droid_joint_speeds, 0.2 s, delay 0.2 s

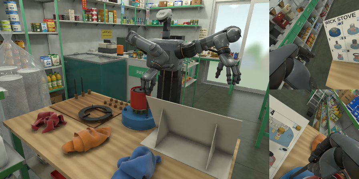R joints 109 8 -95 54 -102 72 -96, 605 176 239, 4 -1 -100, 98 -21 4, 0, tips 17 39 123, 24 56 124, 6 54 124, -14 43 57. L joints 71 139 -74 116 -91 59 -132, 398 522 333, 0 0 -100, -70 -71 0, 96, tips 17 13 122, 29 -106 123, 6 -107 125, -18 -107 121. Torso joints 683. Camera 1417 636 579, -78 -53 -33, -57 82 2

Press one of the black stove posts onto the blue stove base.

[-0.03, -0.03, -0.02, -0.02, -0.02, -0.03, 0.02, 1.00, 0.000, 0.000, 0.000, 0.000, 0.000, 0.000, 0.000, 0.000, 0.000, 0.000, 0.000, 0.000, 0.00, -0.01, 0.00, -0.01, 0.00, 0.00, 0.00, 0.00, 0.000, 0.000, 0.000, 0.000, 0.000, 0.000, 0.000, 0.000, 0.000, 0.000, 0.000, 0.000, -0.001]
